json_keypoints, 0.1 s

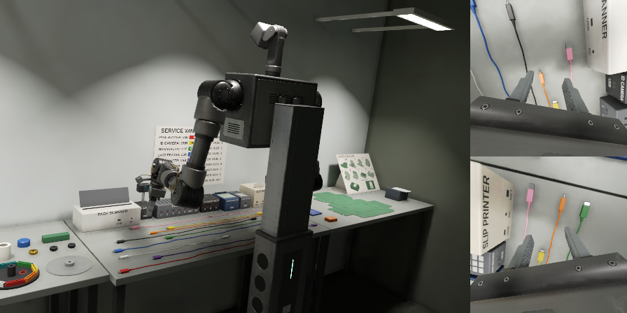R 373 -452 863, 9 -20 -98, -91 -40 0, 56. L 398 317 863, 10 19 -98, 90 -44 0, 52. Base. Camera -1086 1131 1436, 75 -64 -17, -64 -76 10
{"right": {"points": [362.6, -427.7, 979.7, 408.2, -436.1, 862.7, 338.6, -466.9, 862.5]}, "left": {"points": [386.0, 294.5, 980.3, 430.0, 301.7, 863.2, 365.2, 333.2, 862.9]}, "base": [0.0, 0.0, 0.000]}

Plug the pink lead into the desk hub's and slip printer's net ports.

{"right": {"points": [377.3, -454.4, 969.1, 419.9, -468.5, 851.5, 346.0, -486.7, 851.6]}, "left": {"points": [403.4, 304.0, 969.7, 444.7, 316.3, 852.1, 375.6, 336.7, 852.0]}, "base": [-0.2, 0.0, 0.000]}
